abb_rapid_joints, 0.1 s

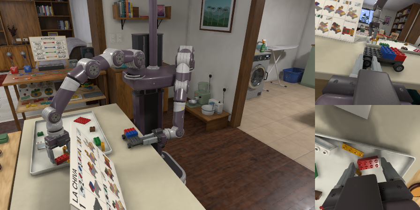R joints 66 80 8 48 0 45 -89, 278 -675 35, 0 0 -100, 39 -92 0, 77. L joints -40 95 47 18 -53 -79 15, 326 -259 22, -1 -100 1, -100 1 -1, 27. Torso joints 784. Base. Camera 1192 -638 662, -80 43 -41, 47 88 1
T_ROB_R: MoveAbsJ [65.9,79.7,7.6,48.0,-0.1,44.8,-88.8], vmax, fine, tool0;
T_ROB_R: g_MoveTo 77.2;
T_ROB_L: MoveAbsJ [-39.7,95.2,47.4,18.1,-52.6,-78.7,14.7], vmax, fine, tool0;
T_ROB_L: g_MoveTo 26.7;
Set_torso [783.8];
Set_base [0.0,0.0,0.0];

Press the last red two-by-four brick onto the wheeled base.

T_ROB_R: MoveAbsJ [65.8,81.5,7.5,46.6,-0.1,44.3,-88.7], vmax, fine, tool0;
T_ROB_L: MoveAbsJ [-39.7,95.3,47.3,18.1,-52.6,-78.5,14.7], vmax, fine, tool0;
T_ROB_L: g_MoveTo 0.0;
